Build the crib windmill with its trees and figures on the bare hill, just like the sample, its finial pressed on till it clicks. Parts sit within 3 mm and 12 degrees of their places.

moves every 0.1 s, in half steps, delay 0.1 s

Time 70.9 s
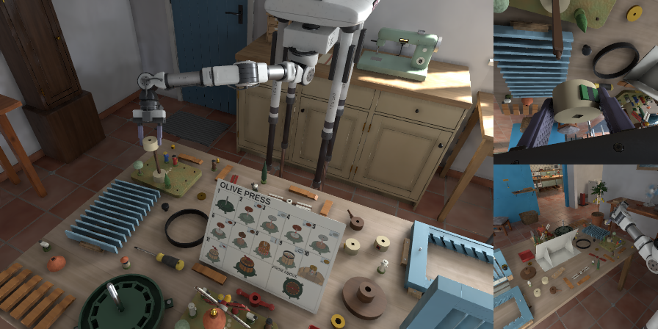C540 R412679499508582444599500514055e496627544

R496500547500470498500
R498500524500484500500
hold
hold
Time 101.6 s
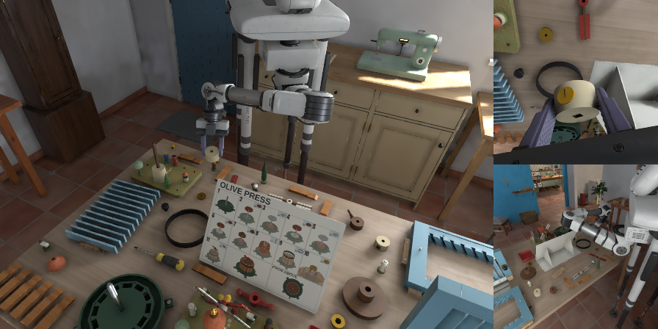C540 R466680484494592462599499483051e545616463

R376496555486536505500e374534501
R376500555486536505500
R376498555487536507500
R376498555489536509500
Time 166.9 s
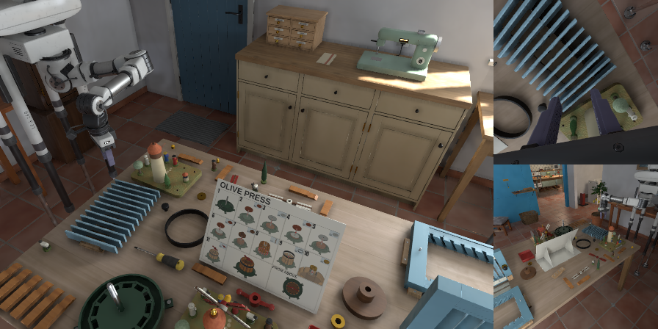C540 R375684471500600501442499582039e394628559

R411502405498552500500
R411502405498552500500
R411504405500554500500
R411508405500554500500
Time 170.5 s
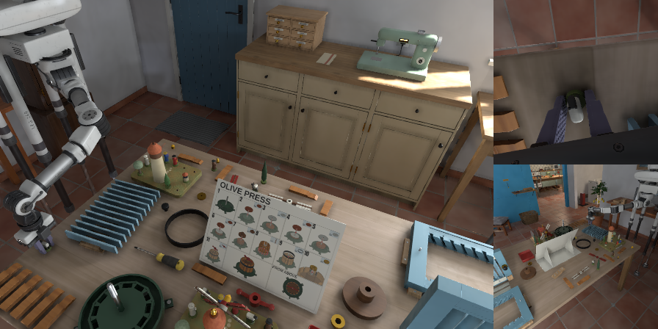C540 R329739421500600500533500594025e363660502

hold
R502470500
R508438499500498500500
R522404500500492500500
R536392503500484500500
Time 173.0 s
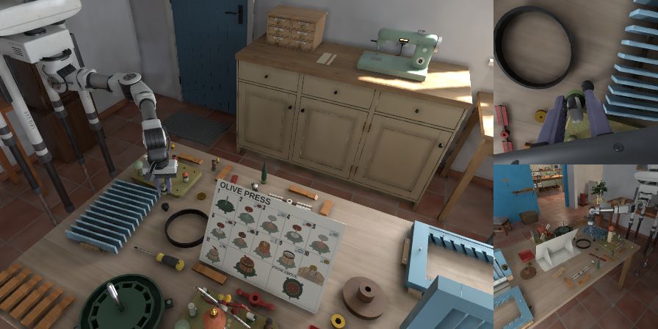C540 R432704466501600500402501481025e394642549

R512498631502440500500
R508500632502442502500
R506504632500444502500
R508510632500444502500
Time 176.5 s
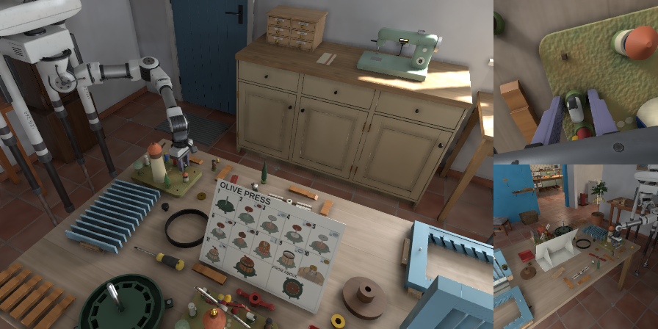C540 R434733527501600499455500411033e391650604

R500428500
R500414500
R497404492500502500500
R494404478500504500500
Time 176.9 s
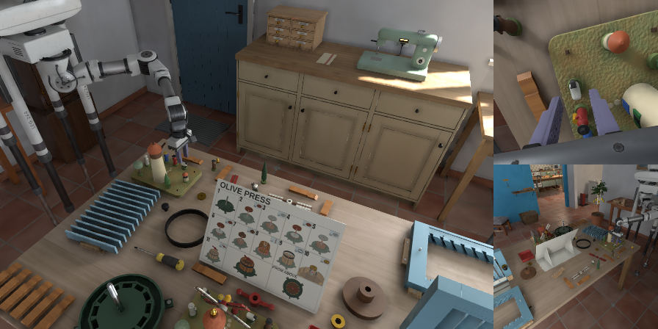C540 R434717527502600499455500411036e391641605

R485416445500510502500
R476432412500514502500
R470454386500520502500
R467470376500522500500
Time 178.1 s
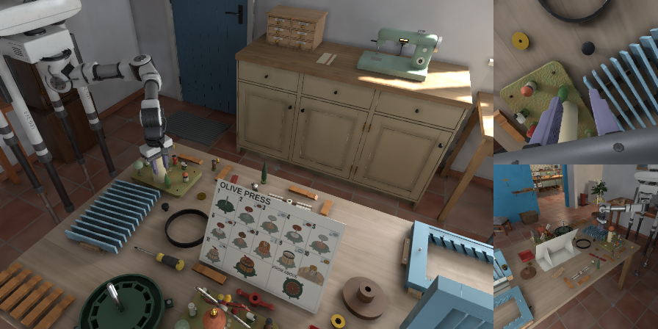C540 R423700484500600500433500426036e396635570

hold
hold
B501502500
B502506500
R500500500 B504510500
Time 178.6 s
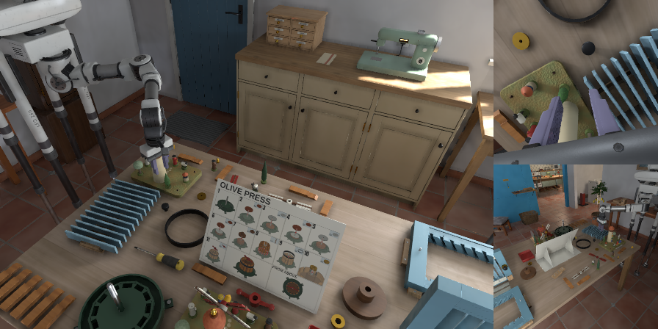C540 R423700484501600500433500426036e397635570

B505514500
B507518500
B508522500
B509525501
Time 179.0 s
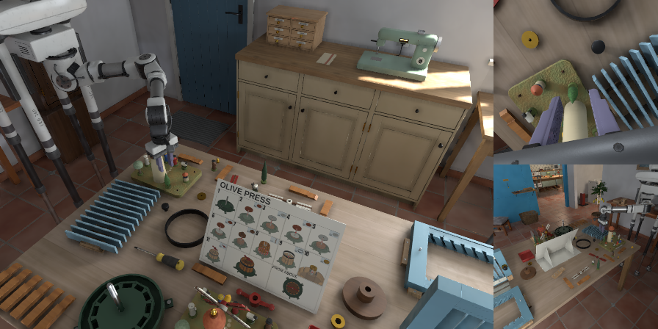C540 R429700489501600500433500426036e402635575

B510529501
B512532501
B513535500
B514537500
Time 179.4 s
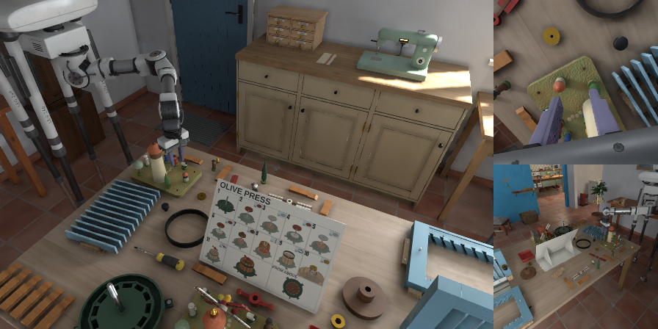C540 R440700500501600500433500426036e412635585

B515540500
B516542501
B516544501
B516546501
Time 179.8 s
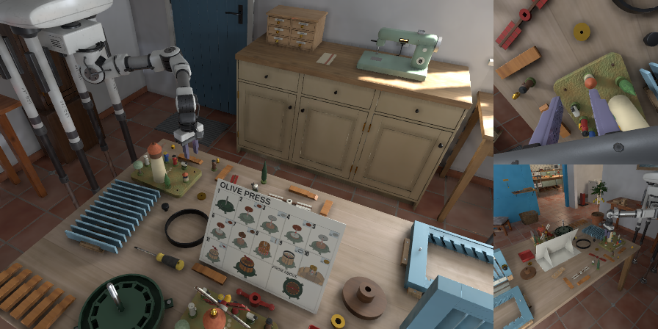C540 R452700511501600500433500425036e425635597

B517547500
B518548500
B518548500
B517548501
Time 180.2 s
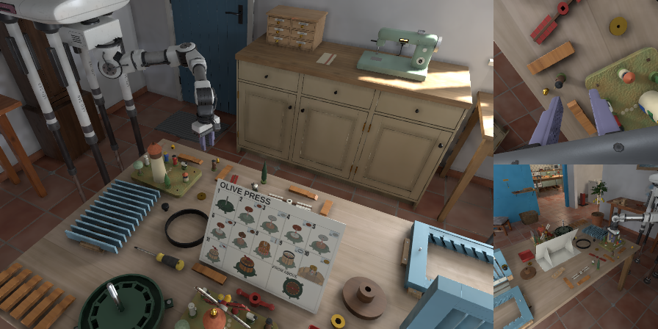C540 R468700525500600500433500425036e441635611

B517547501
B517546501
B517545500
B516544500
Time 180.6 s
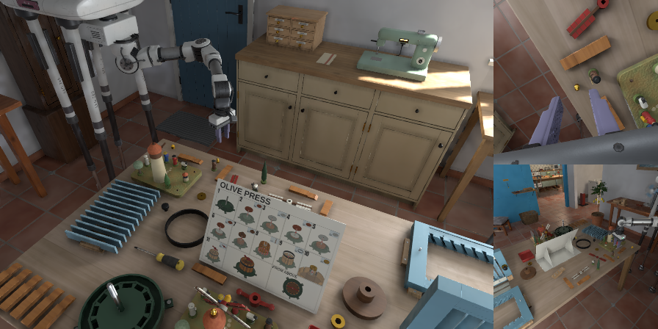C540 R483700539500600500434500425036e455635625

B515542500
B515540501
B514538501
B513535501
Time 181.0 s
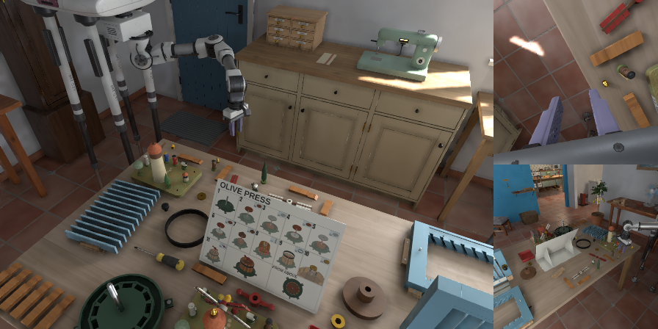C540 R496700551500600500434500425036e468635637

B512532500
B511528500
B509525500
B507521500
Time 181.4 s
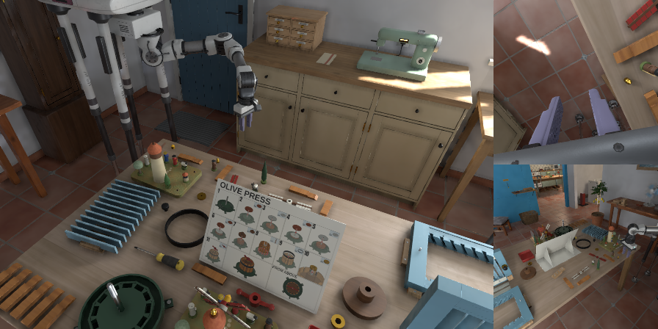C540 R505700560500600500434500425036e478635646

B506518500
B505514500
B504510501
hold
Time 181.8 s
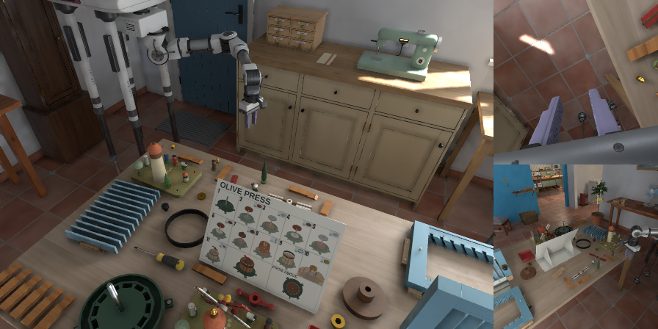C540 R510700565500600500434500425036e482635651

B502503499
B507504496
B515509492
B525515487
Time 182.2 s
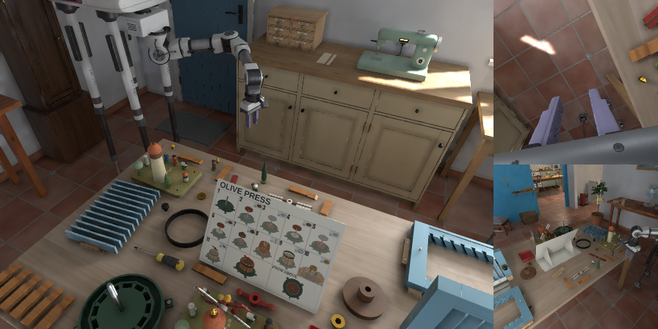C540 R513700563501600500433500426036e485635650

B534521482
B542526478
B548529475
B554532472
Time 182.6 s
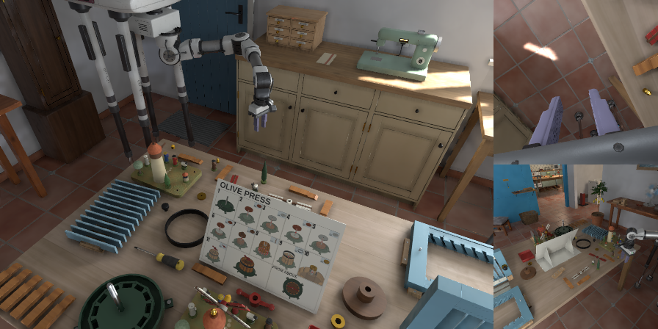C540 R523700555501600500429500430036e502635643

B558534470
B561536468
B563537467
B564537467
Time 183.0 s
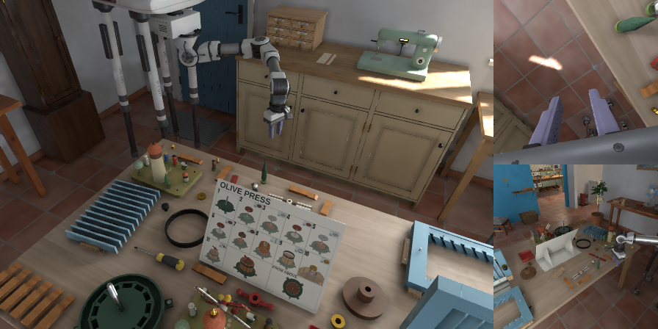C540 R540700541500600500423500436036e526635630

B562536468
B559535469
B555533471
B551530474
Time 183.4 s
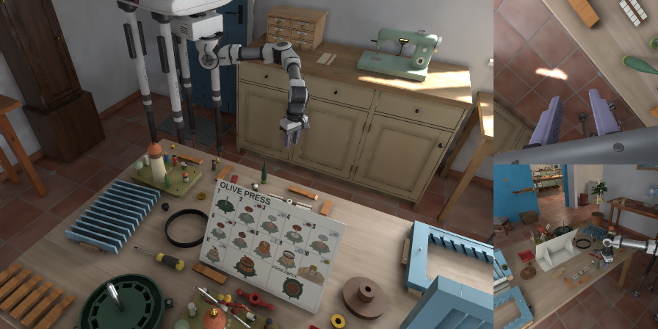C540 R557700523500600500417500444036e550635615

B544526477
B537522481
B528518485
B520512489
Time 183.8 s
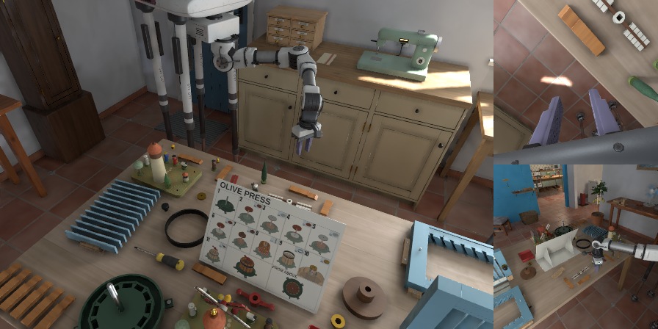C540 R565700514500600500415500448036e564635604

B511507494
R498498500
hold
hold
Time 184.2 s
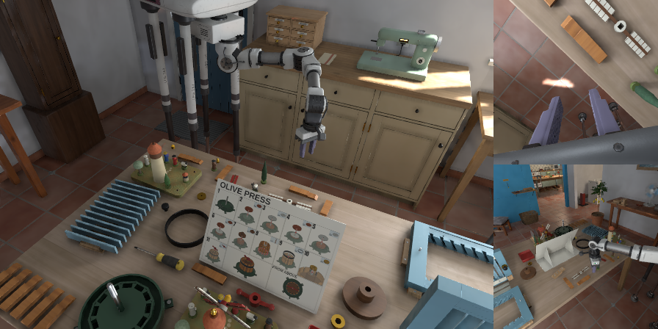C540 R566700512500600500414500449036e566635602

hold
hold
hold
hold
R470500501500504500500
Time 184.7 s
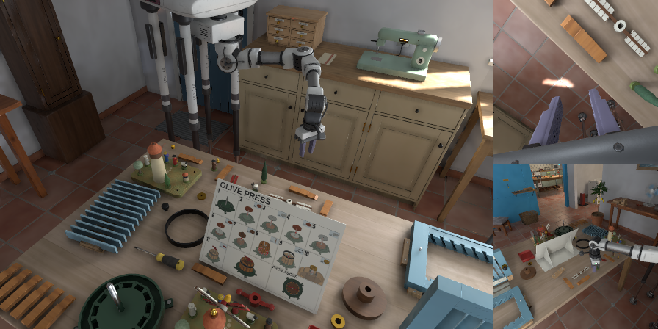C540 R566700512500600500414500449036e566635602

R436502500500510500500
R396502499500516500500
R373504499500518500500
R361510498502520500500
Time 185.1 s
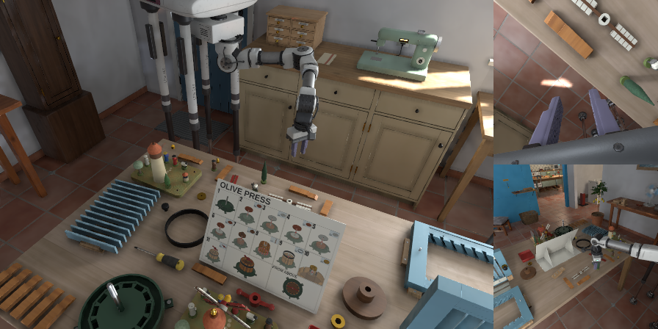C540 R551700512500600499410500456036e565634600

R369518497502520502500
R398526499500516502500
R432530500500510502500
R468522501
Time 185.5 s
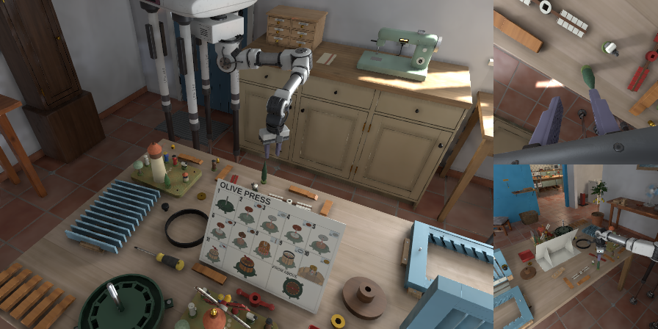C540 R527704511500600500406500467036e563635593

hold
R500502500
hold
hold
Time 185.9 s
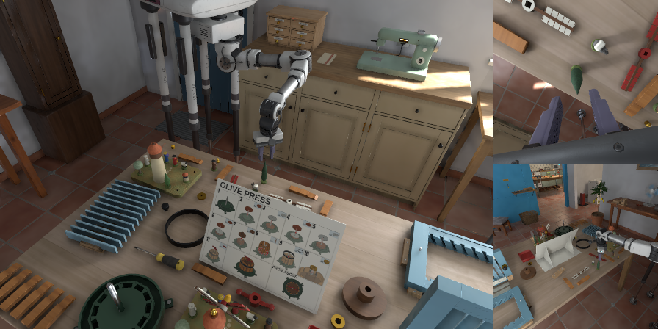C540 R525706511500600500405500468036e562635592

R500528496
R497558494
R498582496
R500586498
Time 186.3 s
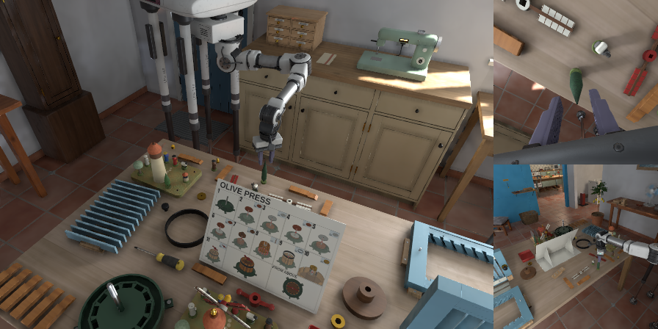C540 R525718511500600500405500468036e562640591

R500576500
R500554500
R500528500
hold
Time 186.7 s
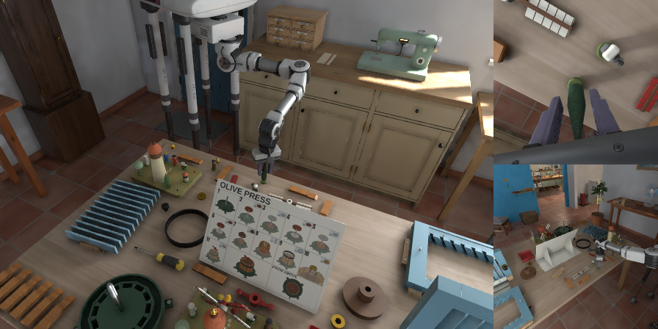C540 R525728511500600500405500468036e562646589

hold
R500498500500500498483
hold
R500500500500500500500
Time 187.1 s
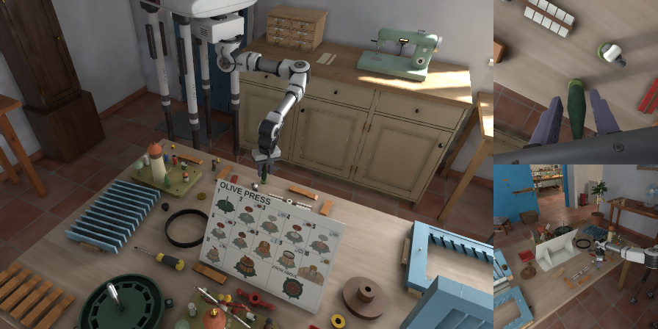C540 R525728511501600500405501468027e562646589

hold
hold
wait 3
R492476499
R478450496500502500500
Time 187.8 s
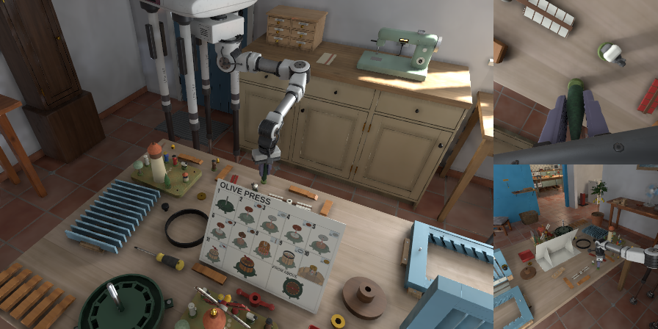C540 R525728511500600500405500468021e562646589

R447434489500506500500
R418438483500508500500
R394452479500508500500
R383466476500510500500
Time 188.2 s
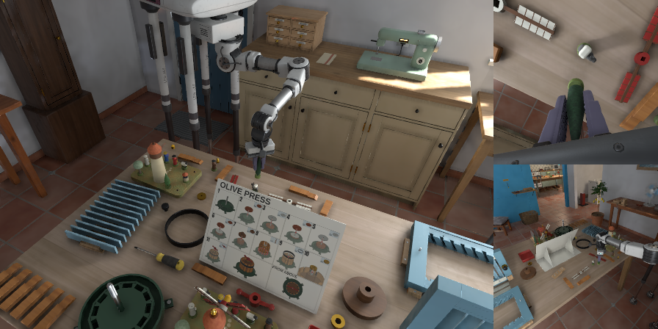C540 R512715508500600500404500472021e557639582

R379480476500510500500
R377488475500510500500
R375496475500510500500e436508429
R375498475500510500500e427514428
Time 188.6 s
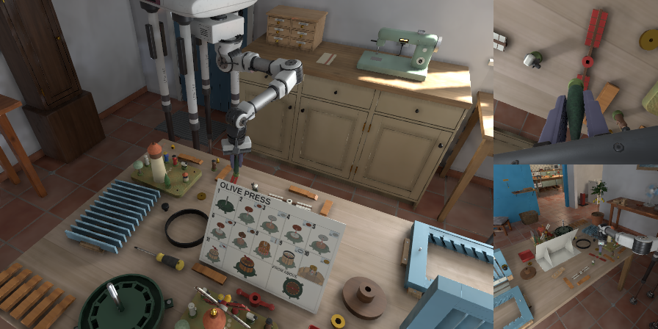C540 R488712503500600500402500478021e545639567

R377500475500510500500e424514432
R377500475500510502500e416506435
R377500475500512502500e410504440
R377500475500512500500e405508444
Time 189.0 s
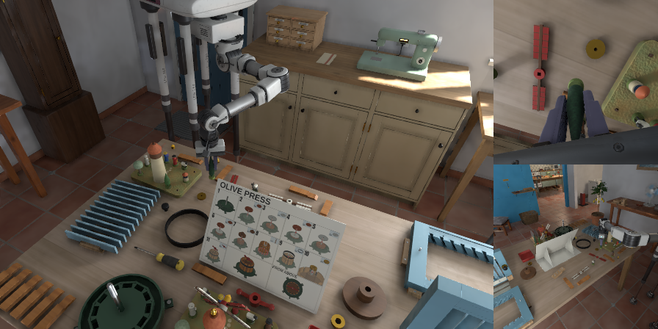C540 R463712498500600500401500486021e528641554

R379500476498510500500
R386502478498508500500
R410500482500508500500
R434500486500506500500
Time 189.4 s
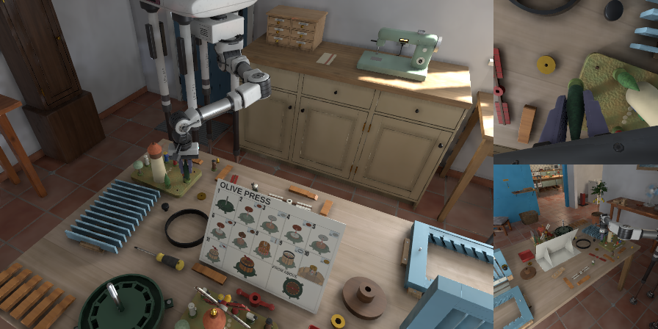C540 R437712492500600500400500493021e509642545

R467500493
hold
R500498500
hold
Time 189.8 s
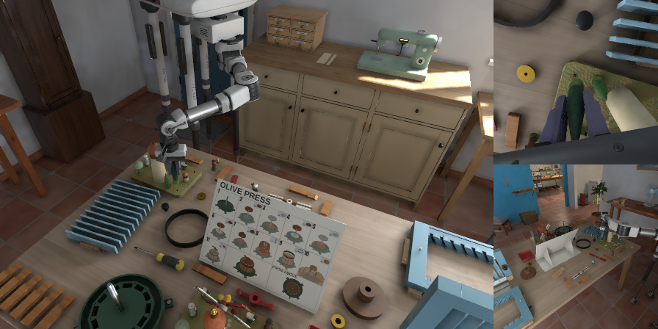C540 R433712491500600500400500494021e505643544

hold
R502522496
R503542494500500498500
R501550494
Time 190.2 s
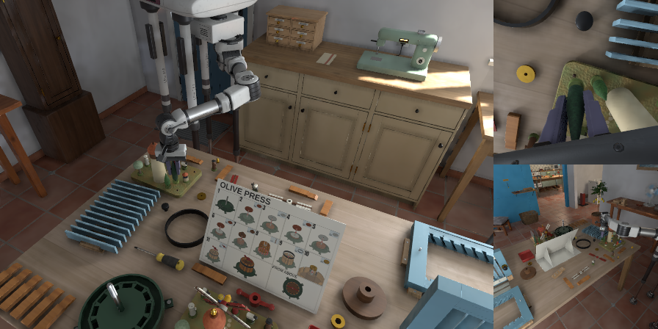C540 R433714491500600500400500494021e504645544

R500540496
R500528500500508500500
R502516500500518500500
R500506500498536500500
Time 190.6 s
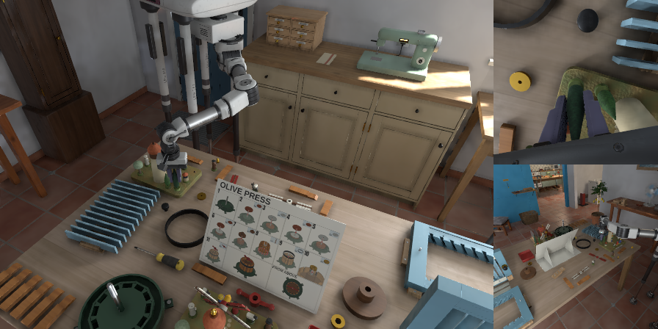C540 R433722490501600500400501498021e504648543

R500504500498552500500
R500504500500564500500
R500506500500568500500
R500506500500568500500
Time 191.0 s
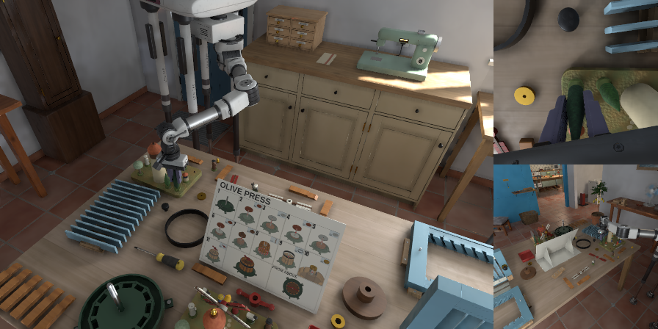C540 R433721490501600499406501534021e504648544

R500506500500568500500
R500506500500568500500
R500506500500568500500
R500506500500568500500
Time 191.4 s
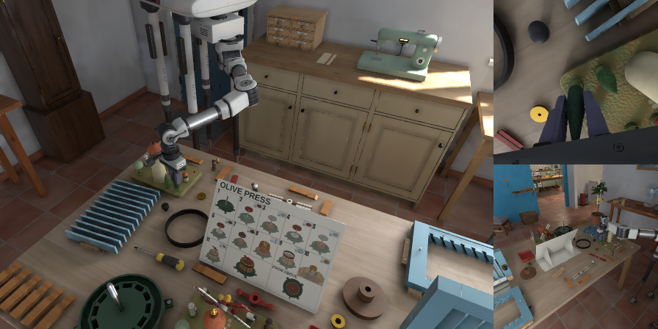C540 R433721490501600499431502573021e504648544

R500506500500568500500
R500506500500568500500
R500506500500560500500
R502506500500526500500
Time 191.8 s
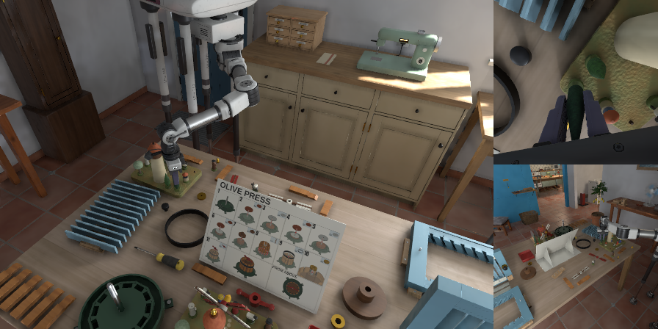C540 R433722490501600499472502596021e504649544

R502504500500488500500
R500502500500478500500
R500502500
hold
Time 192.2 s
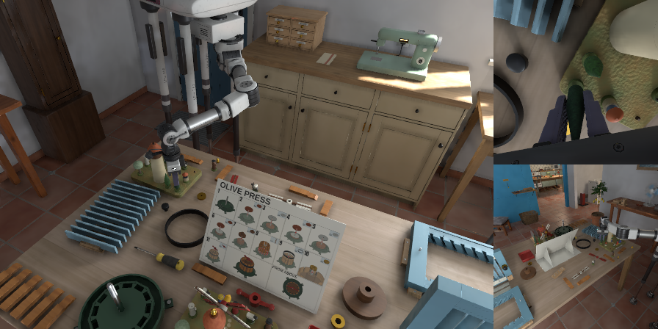C540 R433723490501600499470501595021e504649544

hold
R500502500500500500508
hold
hold
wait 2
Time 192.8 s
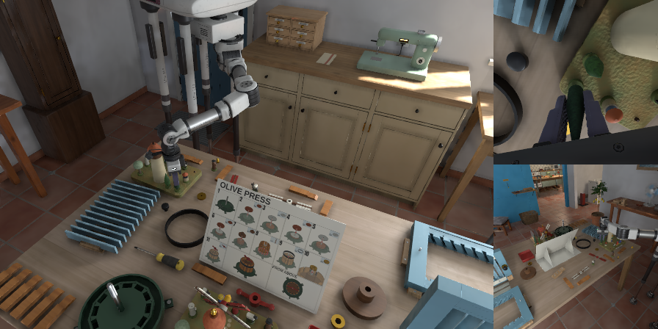C540 R433723491501600499470502595029e504649544

hold
hold
hold
R500476500
R500452500
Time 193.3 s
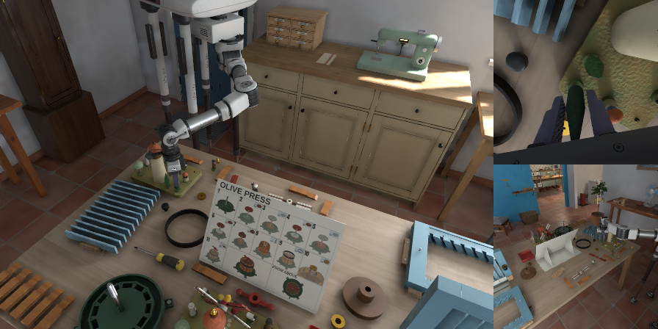C540 R433722491501600499470501595029e504648544

R500436500
R502434500500500500510
R508428499500494500500
R518428502500486500500
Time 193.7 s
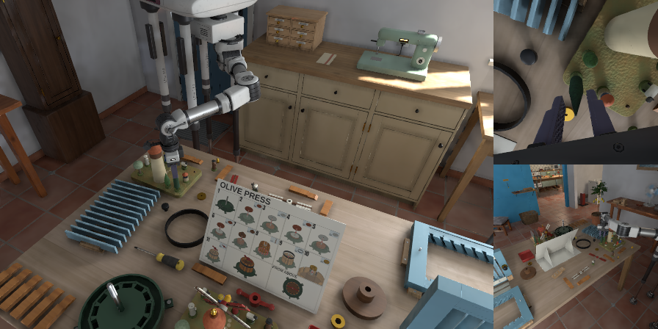C540 R433708490501600498468502595029e505641544

R545448504500466500500
R573474506502446500500
R593492504502430500500
R601496505502424500500
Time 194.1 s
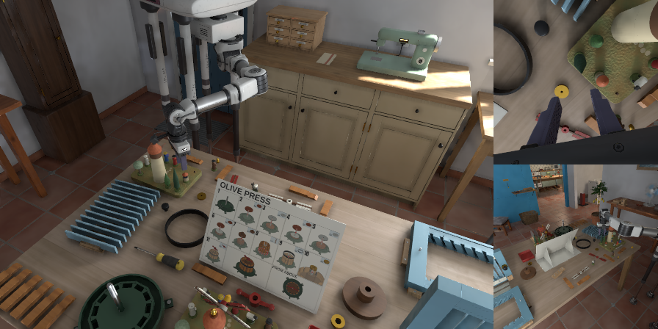C540 R446701491501600499439501579039e516636548

R603500507500420500500
R605500507500420500500
R605502505500420500500
R605502505502420500500
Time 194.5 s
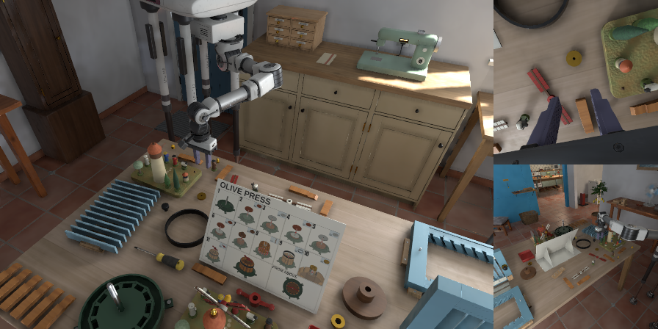C540 R467701493501600499406501534039e531634556

R603504505502420502500
R603506505500420502500
R603512505500422500500e552504544
R603518507502422500500
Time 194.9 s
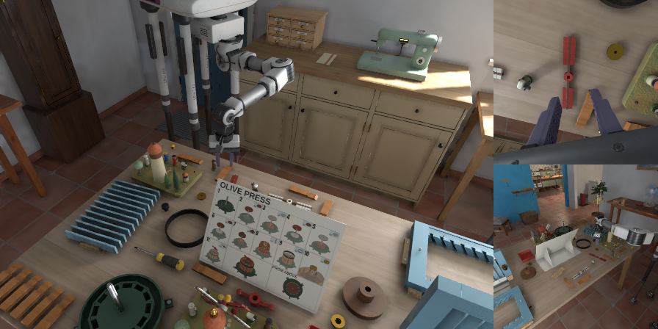C540 R488702494500600500402500479039e542633566

R603532507502420500500
R603546505500422500500
R591570504500430500500
R575588504500444500500
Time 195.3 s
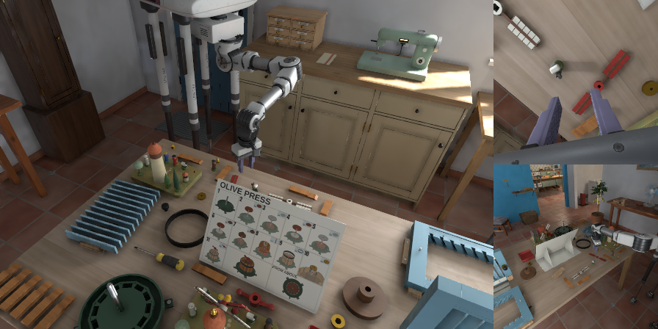C540 R510714495499600500430500428039e551637574

R544586502500464498500
R522568500500482498500
R504538500
hold
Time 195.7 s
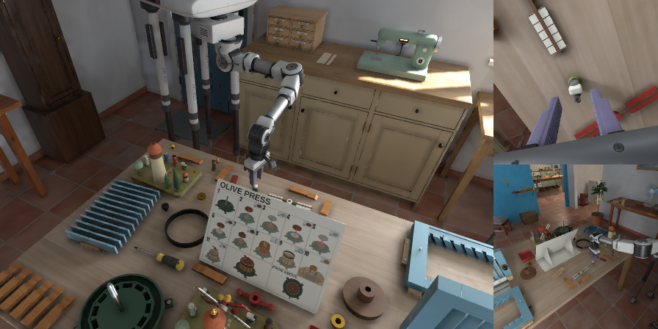C540 R515725496500600500440500420039e552643574

hold
hold
hold
R500532500
R500562500
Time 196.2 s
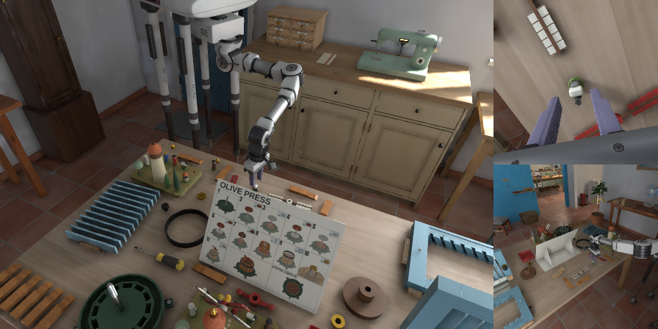C540 R515726496500600500439500420039e552644574

R498572500
R498556500
R500532500
hold
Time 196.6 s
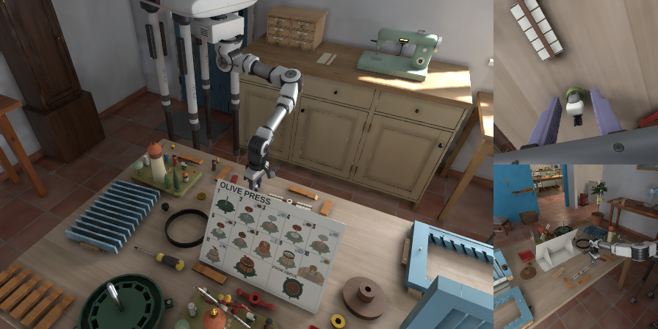C540 R515739496500600500439500420039e551651573

hold
R500498500500500500482
hold
R500500500
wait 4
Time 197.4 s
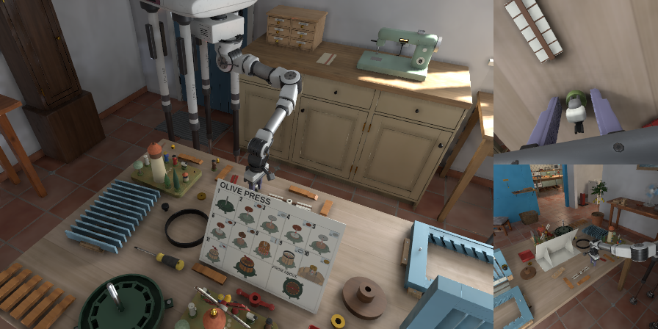C540 R515739496500600500439500420039e551651573

hold
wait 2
R500500498500500500495
hold
hold
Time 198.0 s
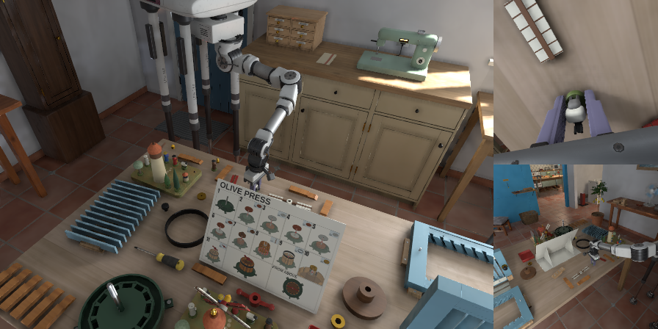C540 R515739495500600500439500420025e551651573

hold
R498470502500502500500
R494438505500506500500
R483406508500514500500
